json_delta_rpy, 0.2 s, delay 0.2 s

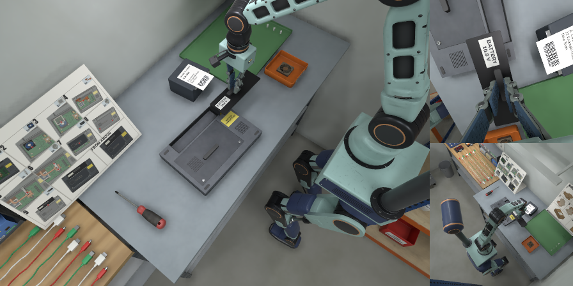R 492 54 118, -1 0 -100, 100 -5 -1, 13. Base. Camera 177 574 884, 27 -36 -89, -79 -61 0

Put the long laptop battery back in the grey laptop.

{"arm": {"position": {"x": 8.9, "y": 47.6, "z": 0.3}, "rotation": {"roll": -0.1, "pitch": 0.0, "yaw": -0.4}, "grip": 0.00}}
